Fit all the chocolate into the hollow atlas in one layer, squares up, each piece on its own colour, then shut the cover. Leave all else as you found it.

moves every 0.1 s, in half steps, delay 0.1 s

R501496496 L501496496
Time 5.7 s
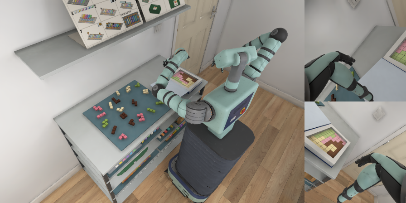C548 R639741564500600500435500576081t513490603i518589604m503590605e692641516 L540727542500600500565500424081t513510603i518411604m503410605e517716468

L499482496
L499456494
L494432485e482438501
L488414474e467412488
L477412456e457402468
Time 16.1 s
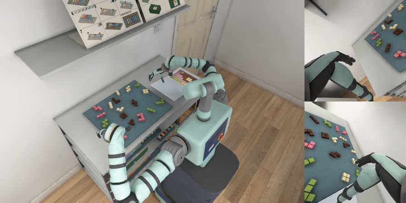C548 R515738516501600499401501515081t513490603i518589604m503590605e607715532 L450723380501600500579499439081t513510603i518411604m503410605e483722308

R502534498e496536510 L502534500e500536502
R504526499e496530510 L502528500e497530504
R504528499e496532511 L504530499e497532504
R504536499e496538511 L505536497e500538502
R502534498e496534511 L505532497500500502500e502536500
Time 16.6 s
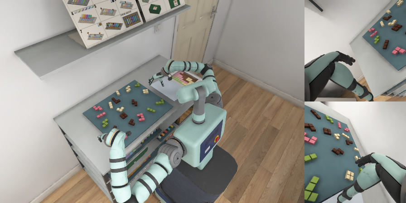C548 R515749516501600499401501515081t513490603i518589604m503590605e607725534 L450733380501600500579499439081t513510603i518411604m503410605e483733308

R504522499502500500500e494530511 L505524497e502530502
R507510497e494522509 L507512497e502520502
R505498497e499506504 Le502502500
R504494499500500502500
R504496499 L505496497
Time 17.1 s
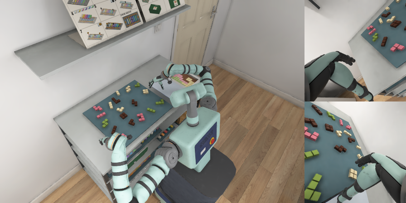C548 R516752516500600500401500515081t513490603i518589604m503590605e607728536 L450736380500600500579500439081t513510603i518411604m503410605e484737308

hold
L502500500500500500500
hold
Re505474495
R502498498e512450490
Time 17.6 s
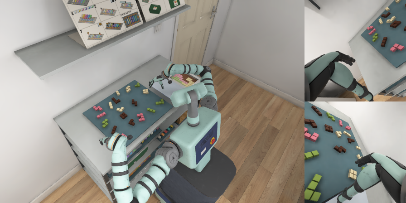C548 R516752516500600500401500515081t513490603i518589604m503590605e607726536 L451737380500600500579500439081t513510603i518411604m503410605e484737307

Re510448490
Re510456488
Re506458487
Re505456485
Re505458485
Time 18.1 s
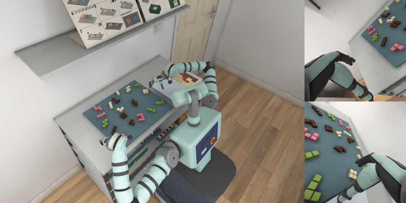C548 R516752516500600500401500515081t513490603i518589604m503590605e611712532 L451737380500600500579500439081t513510603i518411604m503410605e484737308

Re502468488
hold
hold
hold
R482502485500490500500t500501500i500499500m500498500
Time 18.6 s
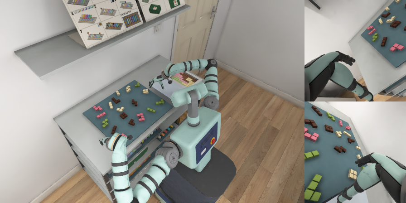C548 R516752516500600500401500515081t513490603i518589604m503590605e611708530 L451737380500600500579500439081t513510603i518411604m503410605e484737307

R459506465500480500500t500506501i500497501
R441508452500472500500t500501500i500499500m500498500
R429510441500466500500t500505501i500494501m500495500
R422512436500464500500m500495500e404512494
R422512434500462502500t500507500i500494500m500495500e401516487
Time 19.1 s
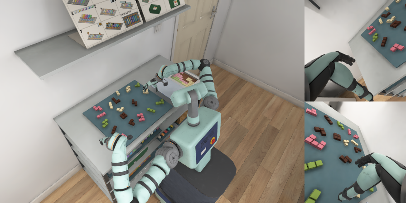C548 R498755503501600500401501487076t513495604i518583605m503584605e591710530 L451737380500600500579500439081t513510603i518411604m503410605e484737307

R422512434500462502500t500505500i500496500m500495500e404522482
R422512434500462502500t500504500m500498500
R422512434500462502500t500517501i500489501m500493500
R422512436500462502500t500503500i500497500m500496500
R422516436500462502500t500511500i500494500m500496500
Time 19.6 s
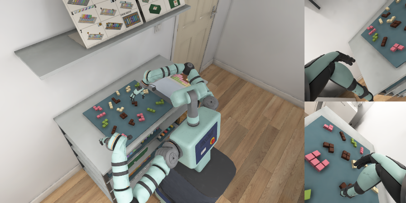C548 R475759485501600500412501452054t513508605i518573606m504577605e563717523 L451737380500600500579500439081t513510603i518411604m503410605e484737307

R424520436500462502500t500494499i500503499m500499500
R429528441500466502500
R440536449500470502500
R461538467501480504500t500497500
R482536485501490504500
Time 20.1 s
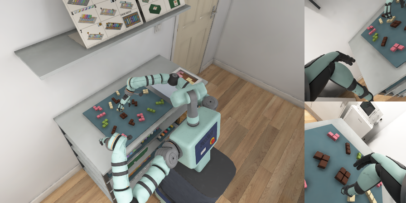C548 R458767471501600500429501429060t513503604i518576605m504576605e542729506 L451737379500600500579500439081t513510603i518411604m503410605e484737308

R497520495
hold
hold
R502498500
hold
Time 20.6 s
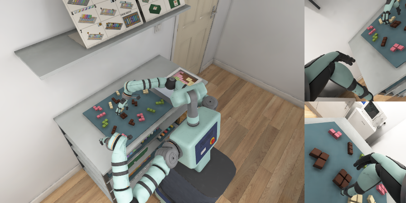C548 R456771470500600500431500427061t513502605i518576605m504576605e541731505 L451737380500600500579500439081t513510603i518411604m503410605e484737307

R504500499t500502500i500496500m500497500
R504516499t500505500i500494500m500495500e498506498
R502532498498502500500m500495500
R502532498t500504500i500497500m500496500
R502524498i500498500m500499500
